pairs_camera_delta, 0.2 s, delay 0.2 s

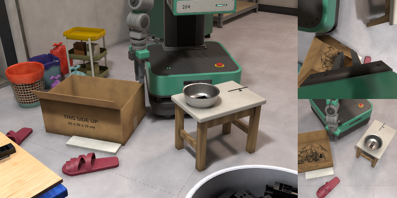R -40 -89 1519, 2 89 46, 45 40 -80, 26. Camera 897, -3 -89 -46

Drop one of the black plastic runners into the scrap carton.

position x=+106 y=-16 z=-37 rotation rx=+0.0 ry=+1.5 rz=+0.1
